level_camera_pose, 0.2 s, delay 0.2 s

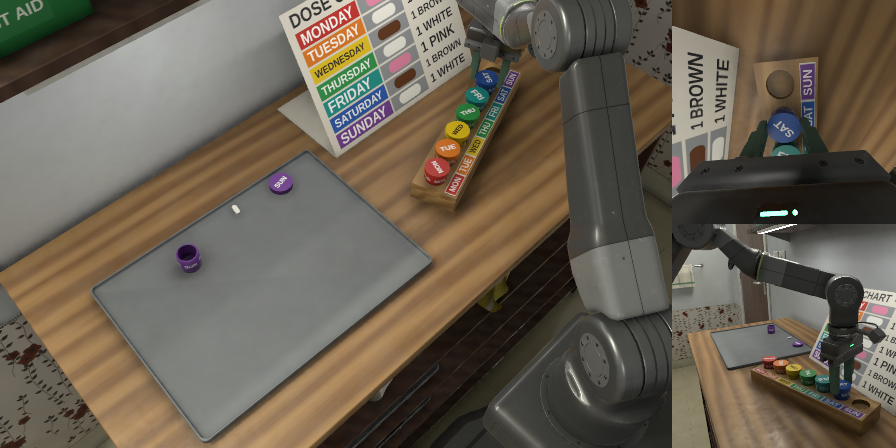R 300 939 1047, 0 100 0, 89 0 -47, 46. Base. Camera 1856, -1 81 58, 100 2 0
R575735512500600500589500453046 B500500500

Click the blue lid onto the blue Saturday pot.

R575736512500600500589500453058
